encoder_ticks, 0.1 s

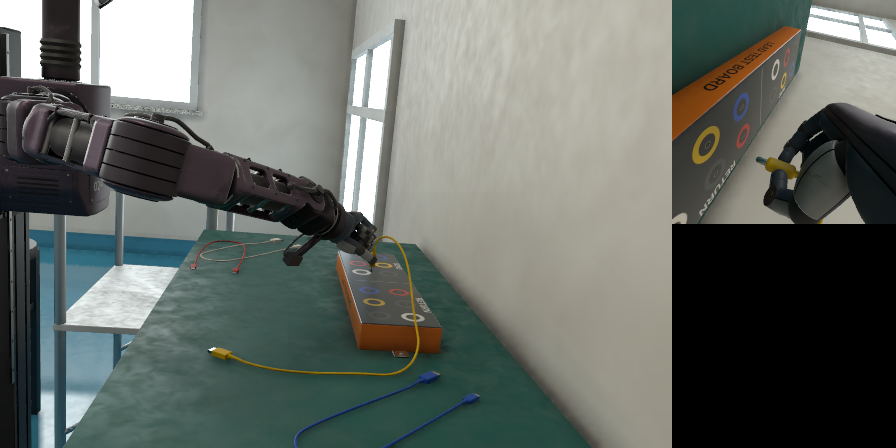R joints 91 51 -105 101 50 -14 -28, 612 -113 120, 84 0 -54, 1 100 0, 2, tips 15 28 90, 16 47 92, 5 38 52, -9 36 47, -18 35 42. Torso joints 589. Base. Camera 451 -1101 376, 8 98 -20, 99 -7 9
3078,2627,850,3199,2613,1892,1728,2,15,28,90,16,47,92,5,38,52,-9,36,47,-18,35,42,589,0,0,2048

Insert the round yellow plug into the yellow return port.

2990,2608,900,3149,2536,1930,1731,0,18,51,74,21,26,73,5,37,53,-9,36,46,-18,34,43,589,0,0,2048
